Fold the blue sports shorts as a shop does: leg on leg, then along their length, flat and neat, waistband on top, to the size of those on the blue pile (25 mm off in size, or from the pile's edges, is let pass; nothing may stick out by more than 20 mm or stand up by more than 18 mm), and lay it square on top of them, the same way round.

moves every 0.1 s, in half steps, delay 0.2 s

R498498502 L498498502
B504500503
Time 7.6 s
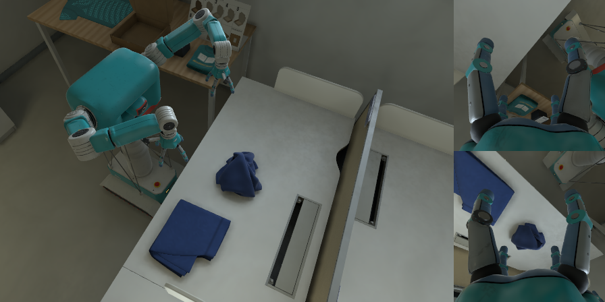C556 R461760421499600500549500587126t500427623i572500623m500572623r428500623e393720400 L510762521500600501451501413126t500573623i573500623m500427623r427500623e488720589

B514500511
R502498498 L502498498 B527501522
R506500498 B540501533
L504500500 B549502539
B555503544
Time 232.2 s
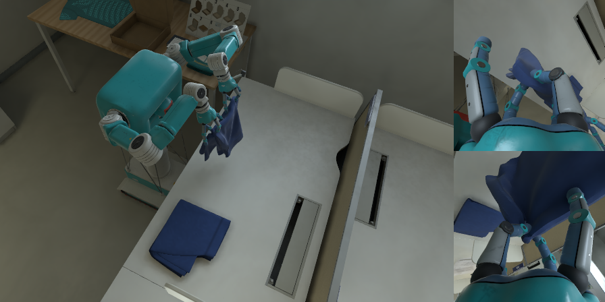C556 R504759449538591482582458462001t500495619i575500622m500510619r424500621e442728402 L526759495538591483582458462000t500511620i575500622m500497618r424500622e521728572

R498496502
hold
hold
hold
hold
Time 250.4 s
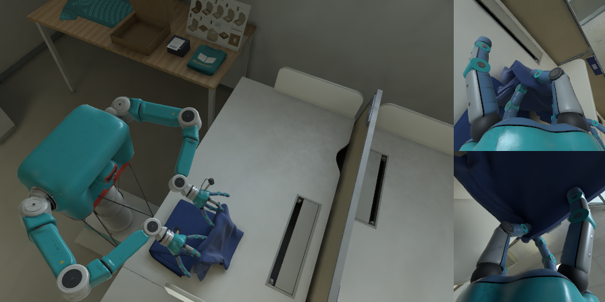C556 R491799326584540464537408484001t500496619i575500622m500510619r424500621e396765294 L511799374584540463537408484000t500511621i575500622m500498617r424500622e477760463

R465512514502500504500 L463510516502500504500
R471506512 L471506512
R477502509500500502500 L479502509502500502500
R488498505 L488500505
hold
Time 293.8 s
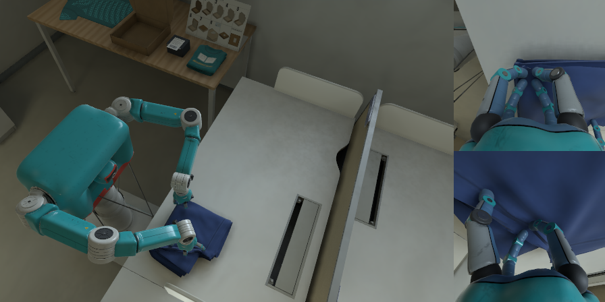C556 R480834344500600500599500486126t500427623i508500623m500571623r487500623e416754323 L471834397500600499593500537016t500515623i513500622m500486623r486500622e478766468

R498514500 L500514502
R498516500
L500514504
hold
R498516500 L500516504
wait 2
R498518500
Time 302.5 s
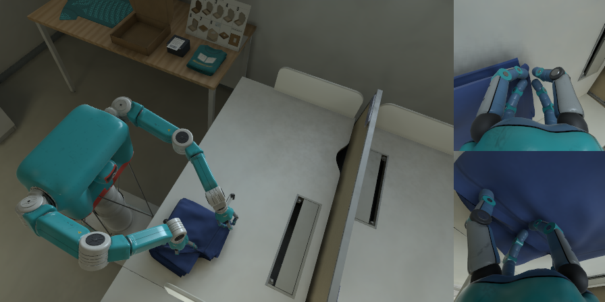C556 R471834345501600500599499489126t500427623i508500623m500571623r487500623e412749317 L527835371535590476591473530015t500515623i512500622m500486622r485500623e470774444

L504512498
L504512500
L502514500
R498516500 L502514500
L502514500
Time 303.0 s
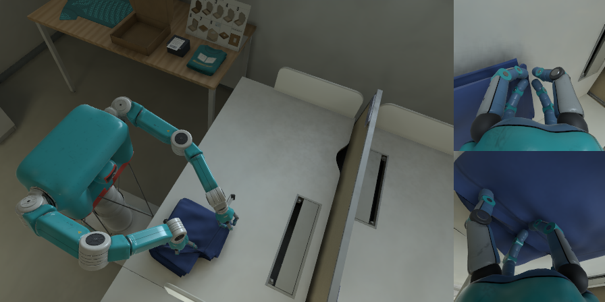C556 R471834345501600500599499489126t500427623i507500623m500571623r487500622e412750317 L527836370535590476591473530013t500515623i512500622m500488621r485500623e469775443

L502516500
hold
L502516500
hold
L502516500
L502516500
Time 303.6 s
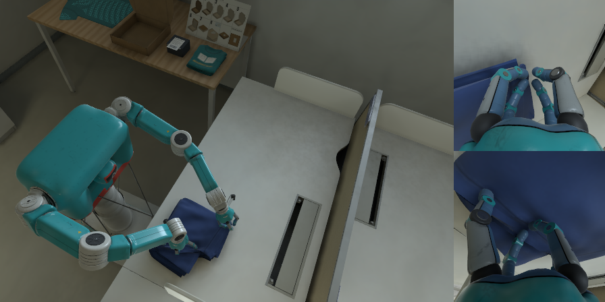C556 R471834345501600499599499489126t500427623i507500623m500571623r487500622e412750317 L527836370535590476591472530012t500515623i512500621m500489621r485500623e469775442

hold
R498514500 L502516500
L502518500
hold
R498516500
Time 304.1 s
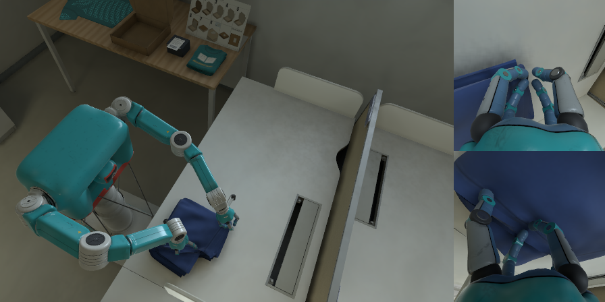C556 R471834345501600499599499489126t500427623i507500623m500571623r487500622e412750317 L528836370535590476591472530012t500515623i512500621m500490621r485500623e468776442

L500518500
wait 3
R498504500 L500504500
R498490498 L500488500
R498470500502500502500 L496468502
R498454500 L490448503500500500500
R494452500500502498500 L485444511502502502500
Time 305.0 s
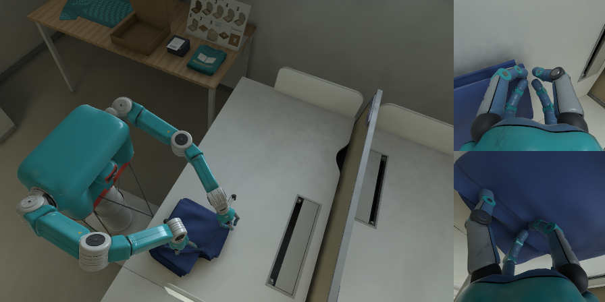C556 R471832345500600500599500489126t500427623i508500623m500571623r487500623e412749316 L528835370535591476591473530015t500515623i513500622m500487622r485500623e469775442

R490458499500502496500 L479456517504504506500
R482466499498502496500 L470464526506504508500
R484480499 L477478521506502504500
L489492509
hold
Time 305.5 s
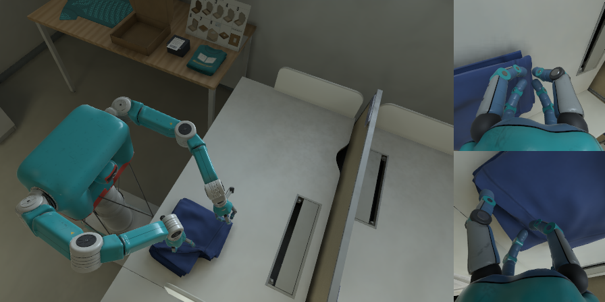C556 R469822344502600499599498488126t500427623i508500623m500571623r487500623e408742314 L523823375531593478593475527016t500515623i515500623m500485623r485500623e473767450

hold
hold
R492494502 L491494510
R484492501500502498500 L483492519502502502500
R476488501498502496500 L474488531504502504500
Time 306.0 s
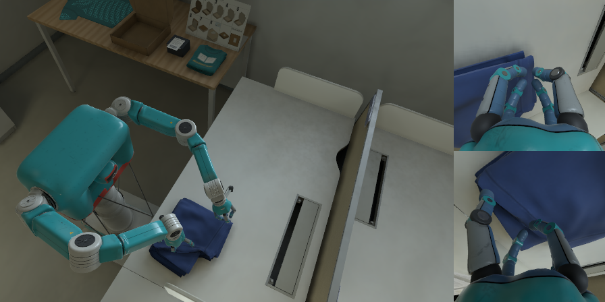C556 R468822344502600500599498488126t500427623i508500623m500571623r487500623e407741313 L521823376531593479593475527016t500515623i515500623m500485623r485500623e474766452

R470484500498502496500 L466486536506504504500
R466482500500502496500 L462484542506504506500
R464484500500502494500 L457484546506506506500
R462482500498502494500 L457484548506506506500
R460482502498502496500 L457484550506504506500
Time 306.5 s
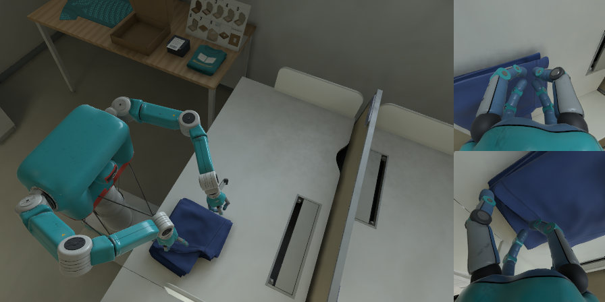C556 R461818344505600499599494486126t500427623i508500623m500571623r487500623e403737310 L514820385526595482595478523016t500515623i515500623m500485623r485500623e477763461

R462482502498502496500 L455482548506504506500
R462482500498504494500 L455484548506506508500
R462480500 L457482548506506508500
R460482502500502496500e470474490 L457482550508504506500
R462482500498502494500 L457482548508504506500
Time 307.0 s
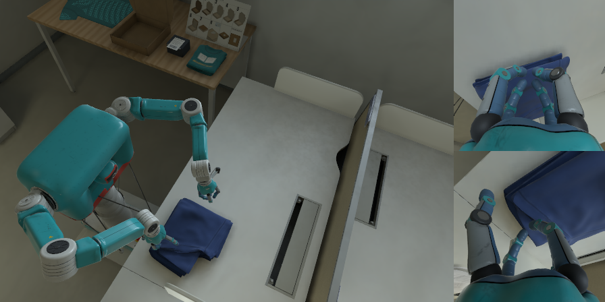C556 R450814344511599497598489483126t500427623i508500623m500571623r487500623e393729304 L500816399519597486597483516016t500515623i515500623m500485623r485500623e479758478

R462482500498504494500 L455484546506506506500
R464484500 L459486544506506506500
R468484500500502496500 L466486540506504506500
R476488501 L472488530504502504500
R482490501 L479490521502502502500
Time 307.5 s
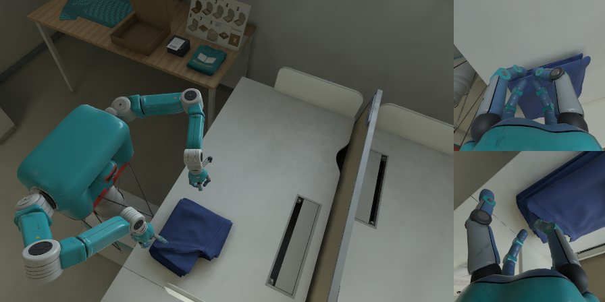C556 R440809344516599496597484481126t500427623i508500623m500571623r487500623e385723302 L489812412513599491599488511016t500515623i515500623m500485623r485500623e478754489

R490494501498500500500 L489494511502502502500
hold
hold
L498498500
hold
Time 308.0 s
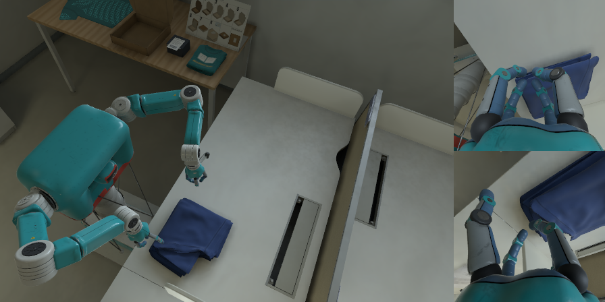C556 R438808344517599495597483481126t500427623i508500623m500571623r487500623e384722301 L487811414512599492599489510016t500515623i515500623m500485623r485500623e477754491

hold
Lt500518500i499500500m500491499r501500500
Lt500523502m500486502
Lt500532503m500480505
Lt500527501i499500500m500480504
Lt500521499m500480502
Lt500516498m500479500
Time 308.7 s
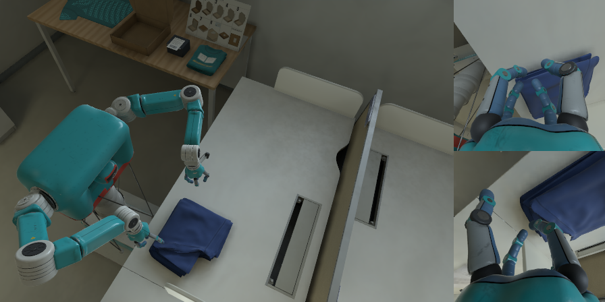C556 R438809344517599495597483481126t500427623i508500623m500571623r487500623e384722301 L487811414512599492599489510061t500544626i514500623m500469626r486500623e477754491

Lt500511499m500479499
Lt500509499m500479497
Lt500508499m500483496
Lt500507499m500487497
hold
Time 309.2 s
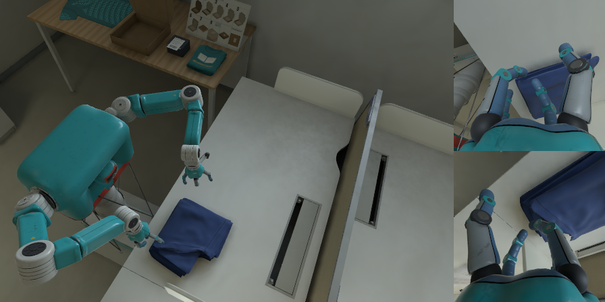C556 R438809344517599495597483481126t500427623i508500623m500571623r487500623e384722301 L487811414512599492599489510110t500565624i513500623m500442626r486500623e477754491

hold
R512498501 L495498484500504500500
R526498499502500502500 L492498465502508502500
R540500498502500504500 L491498447504510502500
R550502499502498506500 L490500435504514502500
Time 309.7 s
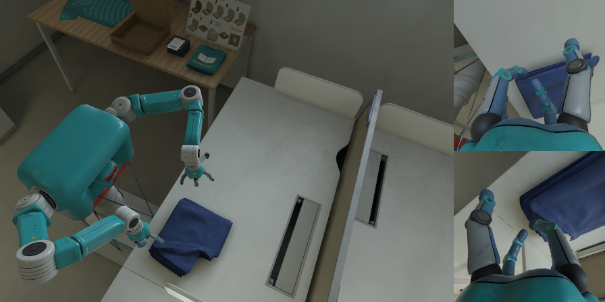C556 R440809344516599496597483481126t500427623i508500623m500571623r487500623e386723302 L486811412511599492599490508126t500573623i513500623m500429623r486500623e478754487

R554506501502498508500 L486504429504518504500
R556512501502498508500e543524522 L486508429504520504500
R552516501502498506500e541526522 L488510435504520504500
R544518500502498506500e537530518 L489512445504520504500
R536520500502496506500e533530516 L491516453504520504500
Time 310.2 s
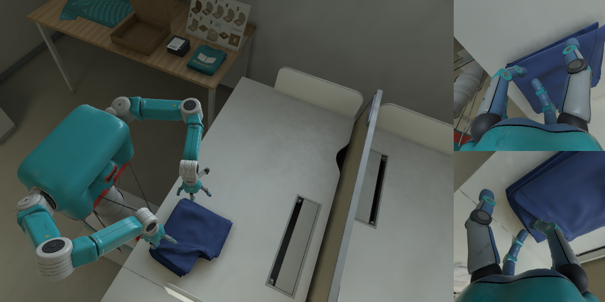C556 R455811344509600498598490482126t500427623i508500623m500571623r487500623e397730307 L483813394506600495599493492126t500573623i513500623m500429623r486500623e477757467

R528524500502496506500e529528516 L492520461504520504500
R520526499502498508500 L493522474504520504500
R514528501502498508500 L495524484504518502500
R506530500 L498526492504512502500
R500532500500500502500 L498530498502506500500
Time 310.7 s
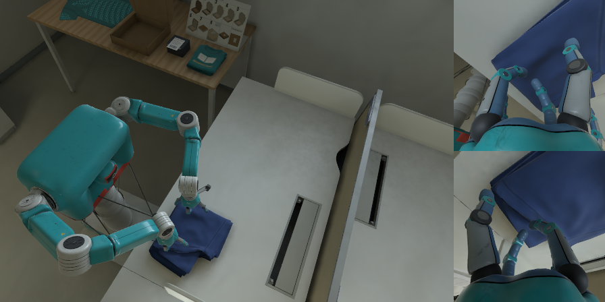C556 R463819344502600500599498484126t500427623i508500623m500571623r487500623e404738311 L481819383501600499596499473126t500573623i513500623m500429623r486500623e475761455

R498530500 L498528500500502500500
R500522502 L498524502
R498512502 L500512502
R498502500
R498496500 L498496500
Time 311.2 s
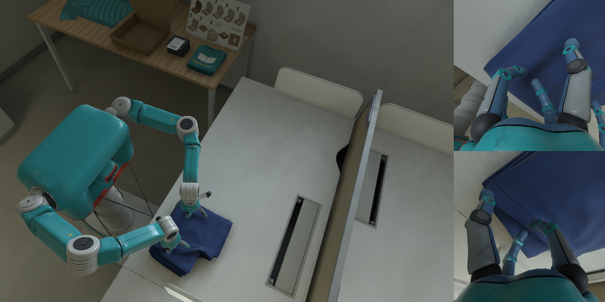C556 R464827344500600500599500485126t500427623i508500623m500571623r487500623e406742312 L481827383500600500595500469126t500573623i513500623m500429623r486500623e475765454

hold
L498498500
R498502502 L498502500
R498506502 L500506502
R498508500 L500508502
R500508500 L500508500
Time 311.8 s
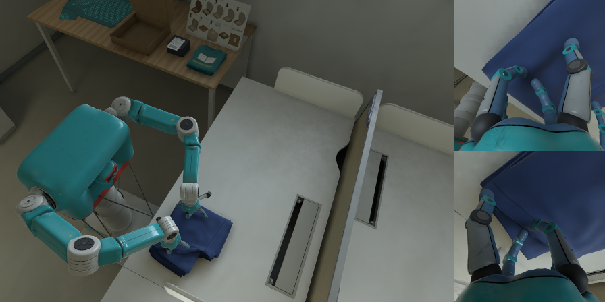C556 R464827344500600500599500485126t500427623i508500623m500571623r487500623e406743311 L481827382500600500595500469126t500573623i513500623m500429623r486500623e475765454

R500508502 L498510500500502500500
R498510502 L498510502
R498510500 L498508502
R498508500 L498506500
R500508500 L498508500
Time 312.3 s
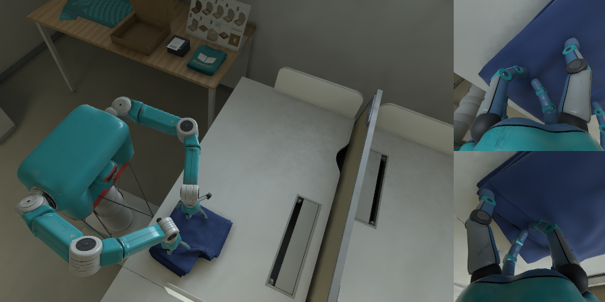C556 R463831344500600500599500485126t500427623i508500623m500571623r487500623e407745312 L481831383500600500595500468126t500573623i513500623m500429623r486500623e475767454

R500508500 L498510500
R498508500 L498510500
R498508500 L500510500
R500510502502498500500 L500512500
R500498500500500500500 L500498500
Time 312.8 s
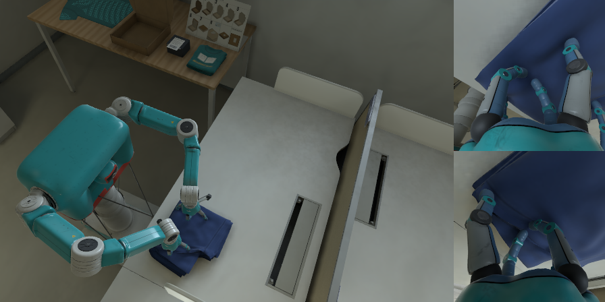C556 R464833344500600500599500485126t500427623i508500623m500571623r487500623e408746312 L481833382500600500595500468126t500573623i513500623m500429623r487500623e474769454

Lr500500501
hold
hold
hold
hold
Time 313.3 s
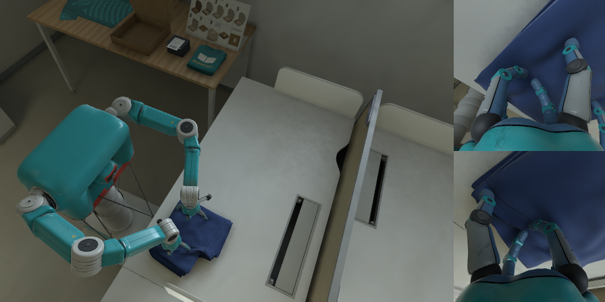C556 R464833344500600500599500485126t500427623i508500623m500571623r487500623e408746312 L481833382500600500595500468126t500573623i513500622m500429623r487500623e474768454

hold
R498504500 L498504502
R498508500502500500500 L500508502
R498508500 L500510502
R500510500 L500512500
R500512500 L500512500
R498512500 L500512502
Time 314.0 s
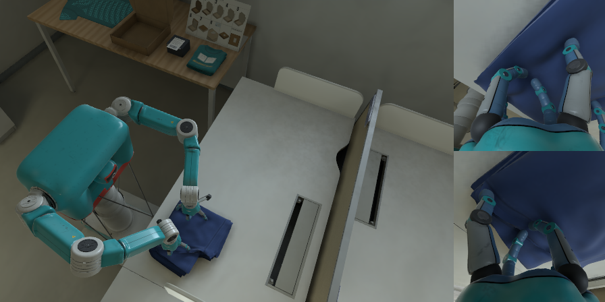C556 R464834344501600501599499485126t500427623i507500623m500571623r487500623e408747311 L481834382500600500595500468126t500573623i512500622m500428623r487500623e474769454

L500514502
R500514498
L500514500
R498514500 L500516500
hold
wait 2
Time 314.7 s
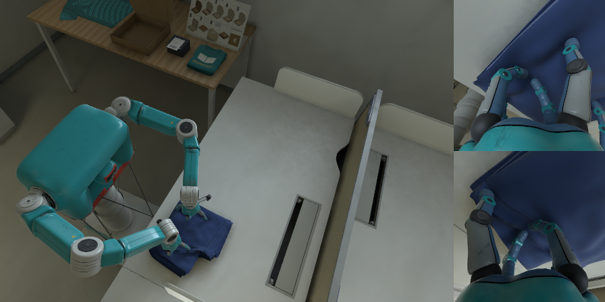C556 R464834344501600500599499485126t500427623i507500622m500571623r486500623e408747311 L481834382500600499595500468126t500573623i512500622m500427623r488500623e474769453

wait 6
L500516502
hold
hold
hold
R498502498500498502500 L500502502
R498488498 L502488502
R500470498500500502500 L500470502
R498456500500500502500 L498454502500498500500
R500462500 L496460502500488500500
R504476498 L496476502502476500500
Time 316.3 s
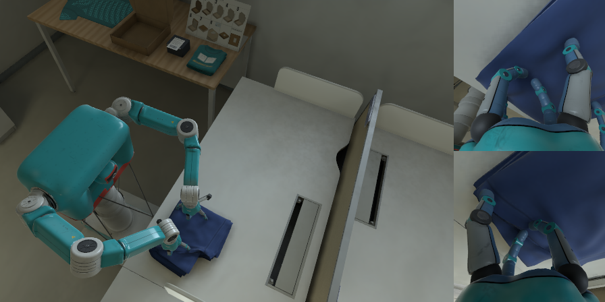C556 R464830344500600500599500485126t500427623i508500623m500571623r487500623e407744311 L481830382500600500595500468126t500573623i513500623m500428623r487500623e475766454

R510484497500502502500 L494486502502470500500
R508490498 L494490502500480500500
R502496500
hold
R498498500
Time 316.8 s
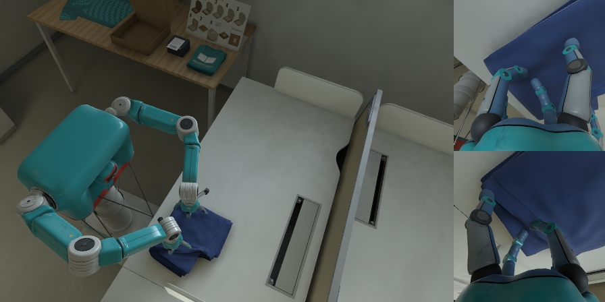C556 R465825343499600500599501485126t500427623i508500623m500571623r487500623e407743312 L480825383500600501599500486126t500573623i513500623m500429623r487500623e475764454

R500496500 L496498500500496500500
R504498500 L494498500500490500500
R508498500 L490498499500484500500
R512500499 L486500499500480500500
R516500499500502500500 L484500499500474500500
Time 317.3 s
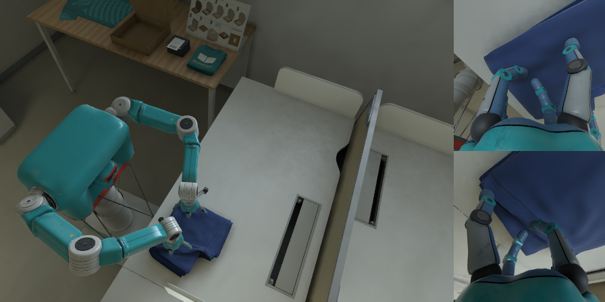C556 R467825343499600500599501485126t500427623i508500623m500571623r487500623e407744312 L480825383500600501600501493126t500573623i513500623m500429623r487500623e475764454

R516500497 L484500497500470500500
R518500497500502498500 L482500497500468500500
R518500499 L480500497500468500500
R518498499 L482498497500468500500
R518498497500502500500 L482498497500466500500
